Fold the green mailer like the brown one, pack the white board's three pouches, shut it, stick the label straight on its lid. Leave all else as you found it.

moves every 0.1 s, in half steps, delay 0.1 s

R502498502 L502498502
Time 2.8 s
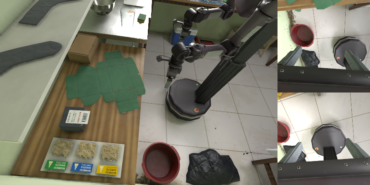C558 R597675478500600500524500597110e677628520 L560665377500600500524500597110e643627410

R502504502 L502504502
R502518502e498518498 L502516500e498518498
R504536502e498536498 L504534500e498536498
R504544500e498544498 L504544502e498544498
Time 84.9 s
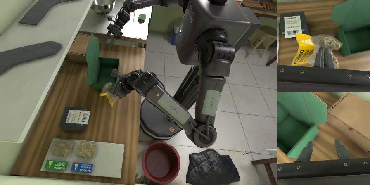C558 R458674456447572455436501577055e560620525 L476659356436574521531500595002e569634291

L466492602502516506500
L464494602502518504500
L462496602502518504500
L460498600502516504500
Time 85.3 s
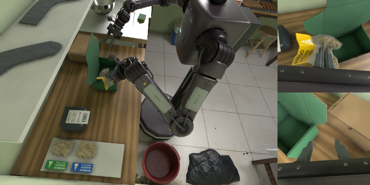C558 R458674456447572455436501577055e560620525 L469658376437572529542500591003e553641305

L466498592502516502500
L480498556502510502500
L496498516
hold
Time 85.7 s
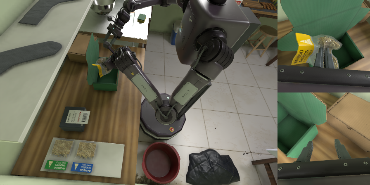C558 R458674456447572455436501577055e560619525 L462658393439571535550500587003e546643313

hold
hold
hold
L500498498
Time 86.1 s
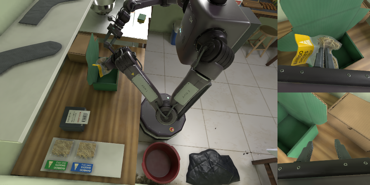C558 R458674456447572455436501577055e560619525 L463658392439571535550500587003e547643313

L502498496
hold
hold
hold
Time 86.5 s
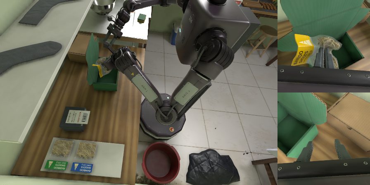C558 R458674456447571455436501577055e560619525 L463658392439571535550500587003e547643313

L502498498
hold
hold
L502528498498488492500
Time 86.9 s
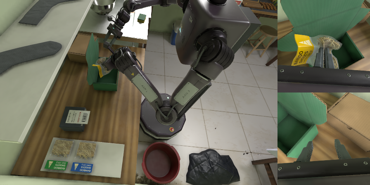C558 R458674456447572455436501577055e560619525 L462658392439571535550500587003e547643313

L502560500496474484500
L502572504494470482500
L502570502494470482500
L502570500494470482500
